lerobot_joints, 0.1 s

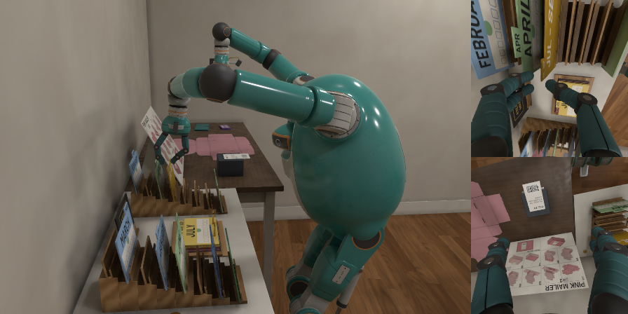R joints 107 95 -58 109 116 -110 -45, 387 -343 368, 1 0 -100, 0 100 0, 126, tips 0 -75 146, 12 74 147, -12 74 147. L joints 116 48 -89 94 -81 78 -103, 519 70 199, 13 1 -99, -98 -13 -13, 18, tips 0 2 142, 12 -32 147, -12 -33 147. Torso joints 451. Base. Camera 285 1313 576, 2 -96 -28, -100 -3 1
{"right_j1.pos": 106.7, "right_j2.pos": 95.1, "right_j3.pos": -57.9, "right_j4.pos": 109.0, "right_j5.pos": 115.6, "right_j6.pos": -110.0, "right_j7.pos": -44.9, "right_grip.pos": 100, "right_thumb_x.pos": 0.0, "right_thumb_y.pos": -74.9, "right_thumb_z.pos": 145.6, "right_index_x.pos": 11.5, "right_index_y.pos": 73.6, "right_index_z.pos": 146.7, "right_middle_x.pos": -11.5, "right_middle_y.pos": 73.6, "right_middle_z.pos": 146.7, "left_j1.pos": 116.1, "left_j2.pos": 48.3, "left_j3.pos": -89.2, "left_j4.pos": 94.4, "left_j5.pos": -81.4, "left_j6.pos": 77.9, "left_j7.pos": -102.9, "left_grip.pos": 14, "left_thumb_x.pos": 0.0, "left_thumb_y.pos": 2.3, "left_thumb_z.pos": 142.1, "left_index_x.pos": 11.5, "left_index_y.pos": -32.5, "left_index_z.pos": 147.2, "left_middle_x.pos": -11.5, "left_middle_y.pos": -32.8, "left_middle_z.pos": 146.6, "t1.pos": 451.3, "forward.pos": 0.0, "left.pos": 0.0, "turn_left.pos": 0.0}

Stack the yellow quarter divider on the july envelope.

{"right_j1.pos": 106.6, "right_j2.pos": 95.0, "right_j3.pos": -57.9, "right_j4.pos": 109.0, "right_j5.pos": 115.6, "right_j6.pos": -109.9, "right_j7.pos": -45.0, "right_grip.pos": 100, "right_thumb_x.pos": 0.0, "right_thumb_y.pos": -74.9, "right_thumb_z.pos": 145.6, "right_index_x.pos": 11.5, "right_index_y.pos": 73.6, "right_index_z.pos": 146.8, "right_middle_x.pos": -11.5, "right_middle_y.pos": 73.6, "right_middle_z.pos": 146.8, "left_j1.pos": 117.7, "left_j2.pos": 42.5, "left_j3.pos": -90.6, "left_j4.pos": 94.2, "left_j5.pos": -88.6, "left_j6.pos": 75.5, "left_j7.pos": -95.5, "left_grip.pos": 14, "left_thumb_x.pos": 0.0, "left_thumb_y.pos": 2.2, "left_thumb_z.pos": 142.1, "left_index_x.pos": 11.5, "left_index_y.pos": -32.6, "left_index_z.pos": 147.1, "left_middle_x.pos": -11.5, "left_middle_y.pos": -32.6, "left_middle_z.pos": 146.7, "t1.pos": 451.3, "forward.pos": -0.1, "left.pos": 0.0, "turn_left.pos": 0.0}
